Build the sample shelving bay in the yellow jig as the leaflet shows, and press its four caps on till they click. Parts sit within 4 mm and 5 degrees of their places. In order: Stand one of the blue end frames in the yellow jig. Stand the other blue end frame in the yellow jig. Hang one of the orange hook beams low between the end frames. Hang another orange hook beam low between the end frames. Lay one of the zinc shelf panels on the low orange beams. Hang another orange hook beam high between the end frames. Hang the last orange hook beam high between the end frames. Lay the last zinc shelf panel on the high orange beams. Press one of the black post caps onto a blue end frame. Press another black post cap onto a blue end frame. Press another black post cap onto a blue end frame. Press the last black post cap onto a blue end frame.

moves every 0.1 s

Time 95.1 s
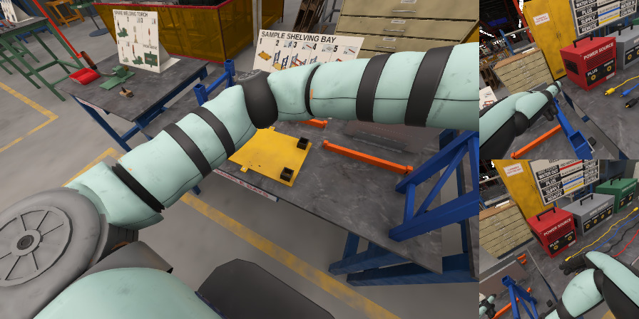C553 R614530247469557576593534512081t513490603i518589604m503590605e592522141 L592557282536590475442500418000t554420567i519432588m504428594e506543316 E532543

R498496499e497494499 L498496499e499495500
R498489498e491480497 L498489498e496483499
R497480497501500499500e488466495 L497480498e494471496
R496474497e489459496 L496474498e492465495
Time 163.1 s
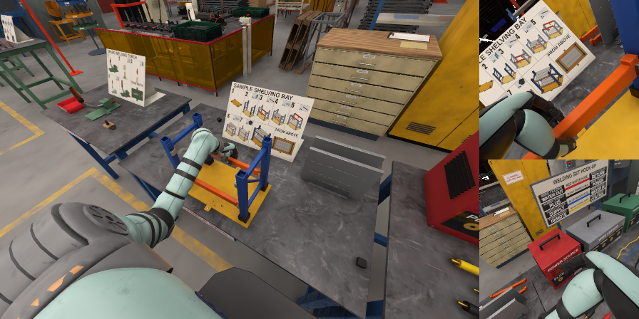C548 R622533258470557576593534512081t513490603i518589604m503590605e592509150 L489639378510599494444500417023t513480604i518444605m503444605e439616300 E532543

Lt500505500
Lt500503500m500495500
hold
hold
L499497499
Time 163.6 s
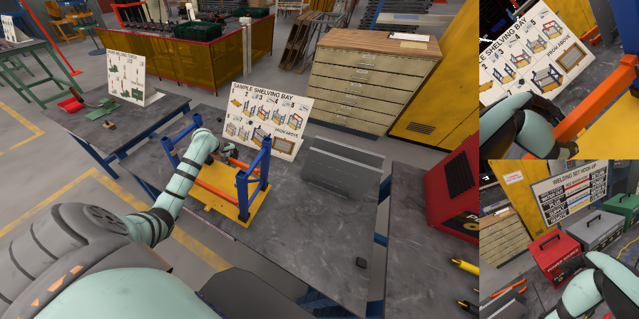C548 R622533258470557576593534512081t513490603i518589604m503590605e592509150 L489639378510599494444500417034t513484604i518438605m503438605e439616300 E532543

L499491499
L499485500
L499478500
L498473500
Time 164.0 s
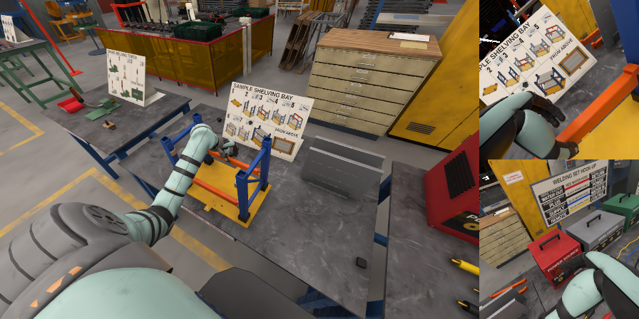C548 R622533258470557576593534512081t513490603i518589604m503590605e592509150 L489633378510599494444501417034t513484604i518438605m503437605e439615302 E532543

L498478499
L499485499
L499492500
hold
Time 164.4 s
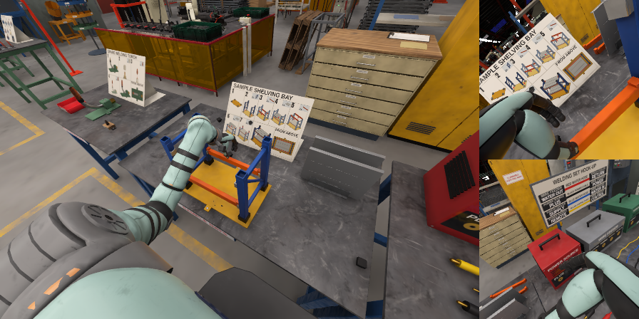C547 R622533258470557576593534512081t513490603i518589604m503590605e592509150 L489627379510599494444500417034t513484604i518438605m503437605e438613305 E532543

hold
hold
hold
L498489499
L496478499e500495507
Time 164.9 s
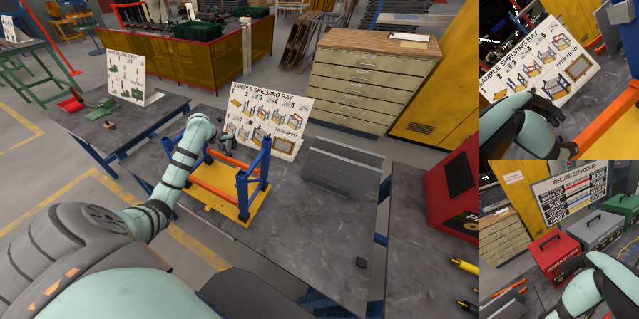C548 R622533258470557576593534512081t513490603i518589604m503590605e592509150 L488624378510599494444500417034t513484604i518438605m503437605e438613305 E532543

L492466497e497492511
L487457496e491487515
L484454495e487483517
L483452493e483479518
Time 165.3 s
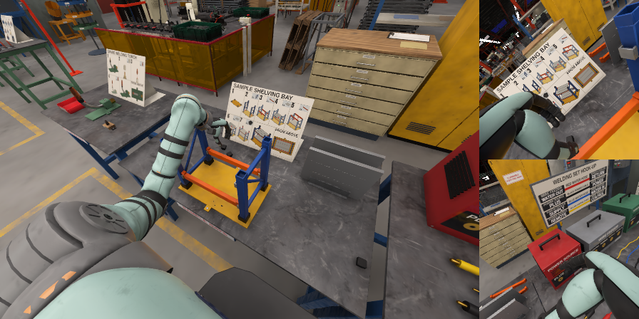C547 R622533258470557576593534512081t513490603i518589604m503590605e592509150 L483606377510599494444501417034t513484604i518438605m503437605e435608311 E532543

L482452492e480476518
L482453492e477472518
L482453492e474468517
L483453491e473465515
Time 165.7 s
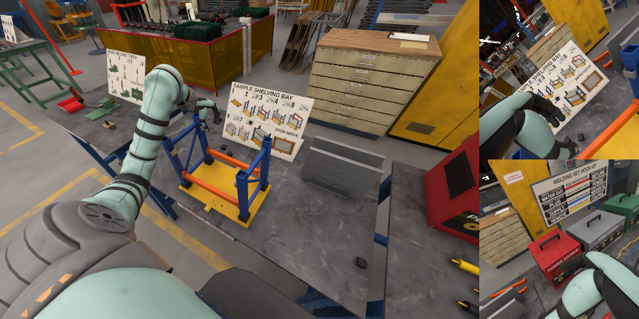C548 R622533258470557576593534512081t513490603i518589604m503590605e592509150 L475585373510599495444501417034t513484604i518438605m503437605e425596319 E532543

L484456491e474464512
L486459491e478465509
L490469493e484473505
L493480495e490483503
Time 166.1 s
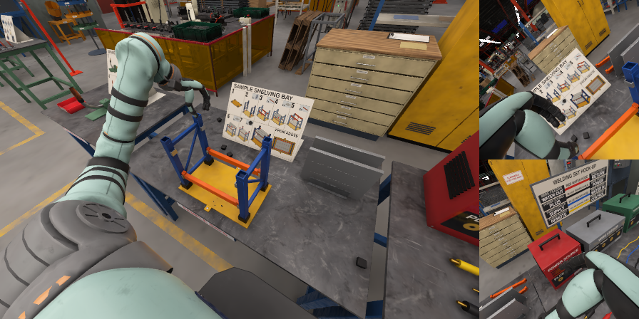C547 R622533258470557576593534512081t513490603i518589604m503590605e592509151 L470571371510599494444501417034t513484604i518438605m503437605e415582323 E532543

L497490497
hold
hold
L499498499
hold
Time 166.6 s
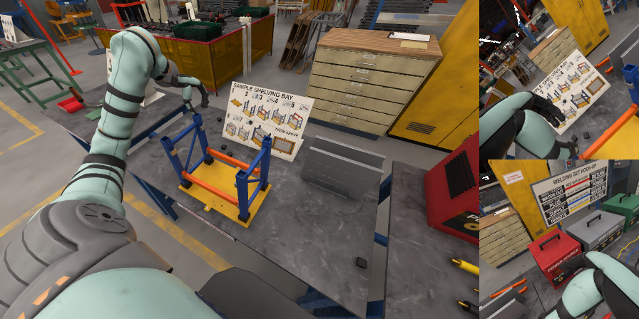C548 R622533258470557576593534512081t513490603i518589604m503590605e592509150 L470569370510599494444500417034t513484604i518438605m503437605e414579323 E532543

hold
B501501503
B502505511
B503509522
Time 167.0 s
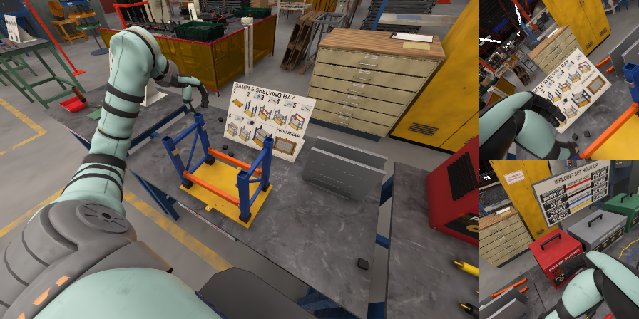C547 R622533258470557576593534512081t513490603i518589604m503590605e591509151 L470569370510599494444500417034t513484604i518438605m503437605e413580324 E532543

B505514533
B507519543
B508523553
B509526561
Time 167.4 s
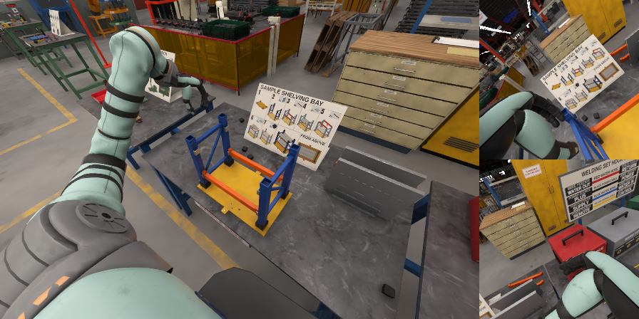C547 R622533258470557576593534512081t513490603i518589604m503590605e591509151 L469569370510599494444500417034t513484604i518438605m503437605e413580323 E532543

B510529567
B510531572
B510532575
B511532576
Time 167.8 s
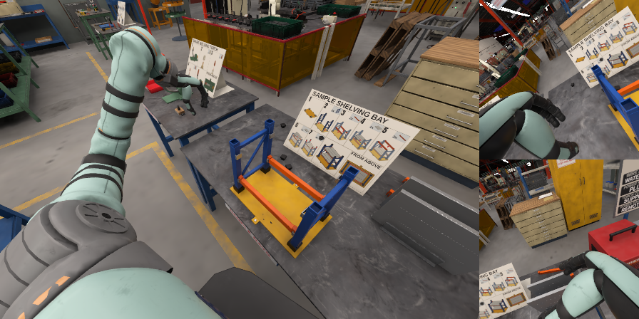C548 R622533258470557576593534512081t513490603i518589604m503590605e591509150 L470569370510599494444500417034t513484604i518438605m503437605e413579323 E532543

B511532576
B510532573
B510530568
B509526562
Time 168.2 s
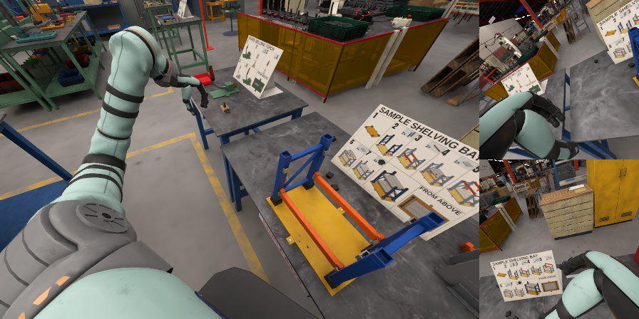C548 R622533258470557576593534512081t513490603i518589604m503590605e592509150 L470569370510599494444500417034t513484604i518438605m503437605e414579322 E532543

B508523555
B507520546
B505515536
B504510525
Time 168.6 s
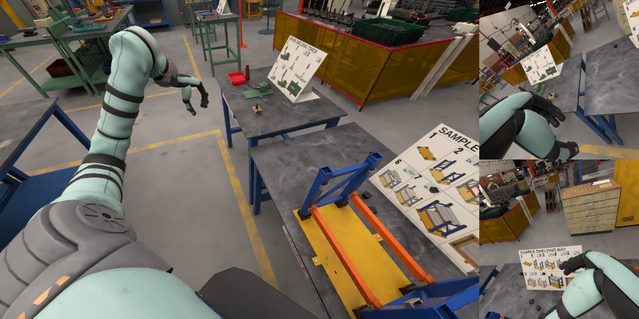C548 R622533257470558576594533512081t513490603i518589604m503590605e592509149 L470569370510599494444500417034t513484604i518438605m503437605e414579322 E532543

B502505513
hold
hold
hold
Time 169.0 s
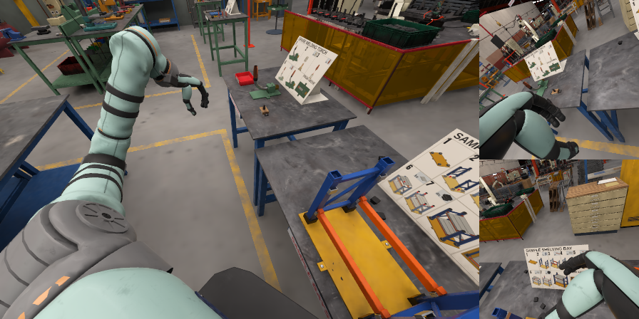C548 R622533257470557576593534512081t513490603i518589604m503590605e592509150 L470569370510599494444500417034t513484604i518438605m503437605e414579322 E532543

hold
hold
hold
hold
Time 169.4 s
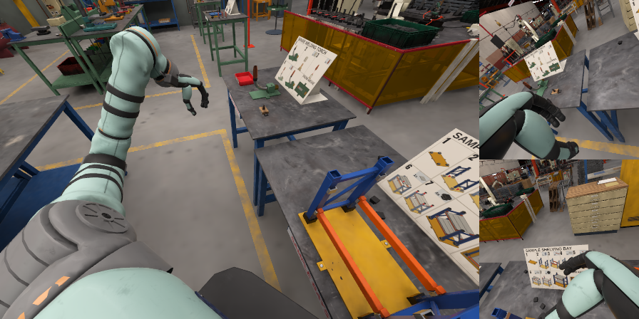C548 R622533258470557576593534512081t513490603i518589604m503590605e592509150 L470569370510599494444500417034t513484604i518438605m503437605e414580323 E532543

hold
hold
E494500
E475500
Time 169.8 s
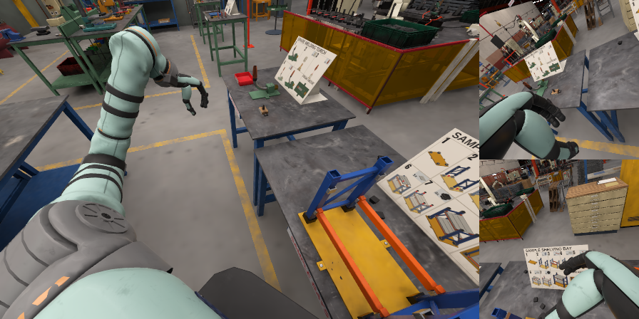C548 R622533258470557576593534512081t513490603i518589604m503590605e592509151 L469569370510599494445500417034t513484604i518438605m503437605e413580323 E531543

E446500
E414501
E386502
E364502
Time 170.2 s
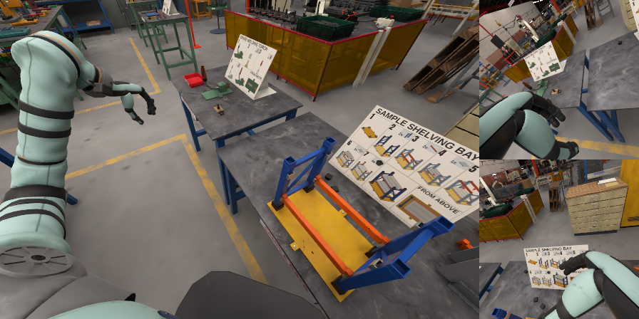C548 R607533294447557563585534541081t513490603i518589604m503590605e613509183 L427569353511599497473500404034t513484604i518438605m503437605e389579290 E513544

E350502
E346502
E352502
E367502
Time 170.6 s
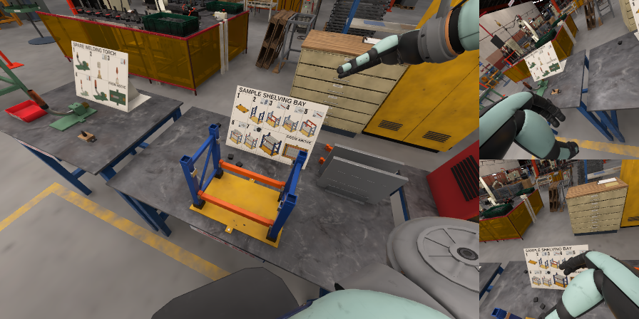C549 R556532341422557524549534581081t513490603i518589604m503590605e621509251 L373568292511599504530500405034t513484604i518438605m503437605e376579219 E480544

E391502
E422501
E455501
hold
